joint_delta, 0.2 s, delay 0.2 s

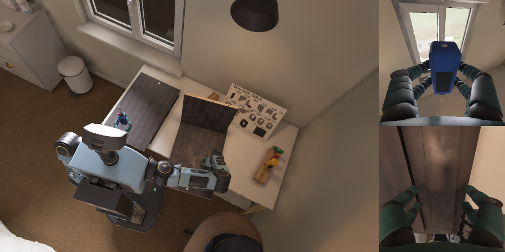R joints 71 83 -122 93 83 -39 101, 313 -485 810, 0 0 -100, 5 -100 0, 84, tips 19 -50 131, 19 50 131, -19 50 131, -19 -50 131. L joints -29 -5 -19 90 30 54 -131, 409 155 952, 93 25 26, -26 97 -2, 34, tips 19 27 131, 19 -23 129, -19 -24 129, -19 27 132. Torso joints 812. Base. Camera -172 -333 2448, 41 4 -91, 27 -96 8

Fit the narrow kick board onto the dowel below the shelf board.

R485483495478513521487501t500500500i500500500m500500500r500500500 L500500500501500500500485t499459479i499551454m499551455r499444460 B500500500
